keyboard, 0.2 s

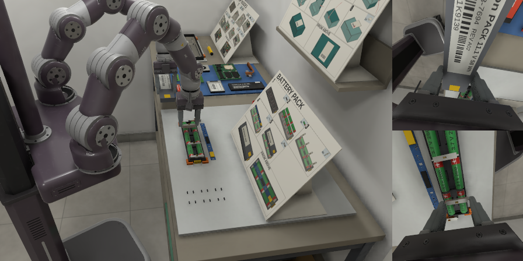R -2 716 983, -1 100 4, -99 -1 -17, 51. L -99 694 1169, 5 94 -34, 99 0 16, 59. Base. Camera 781, 2 61 79, 100 -4 0

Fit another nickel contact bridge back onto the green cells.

R> d6 f3 s9 k1 x4 L> x10
